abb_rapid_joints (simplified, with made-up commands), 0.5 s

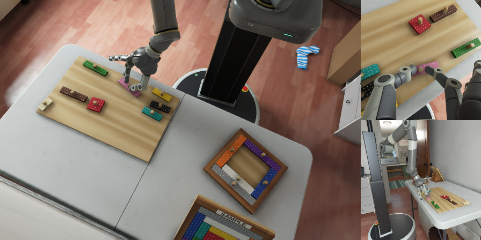R joints 62 60 -1 128 -1 -49 95, 314 -410 44, 37 -40 -84, -68 -74 5, 20, tips 0 -23 175, 30 124 157, 0 20 178, -30 124 157. Torso joints 867. Camera 880 -147 1015, -43 -2 -90, -26 96 10
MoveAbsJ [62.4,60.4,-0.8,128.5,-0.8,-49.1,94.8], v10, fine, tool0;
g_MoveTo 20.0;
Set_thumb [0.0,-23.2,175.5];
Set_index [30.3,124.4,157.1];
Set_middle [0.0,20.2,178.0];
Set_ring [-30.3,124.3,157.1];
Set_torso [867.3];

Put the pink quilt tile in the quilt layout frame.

MoveAbsJ [62.4,60.8,-0.8,128.3,-0.7,-49.1,94.8], v10, fine, tool0;
g_MoveTo 0.0;
Set_thumb [0.0,-15.6,176.0];
Set_index [30.3,123.9,157.6];
Set_middle [0.0,15.3,178.3];
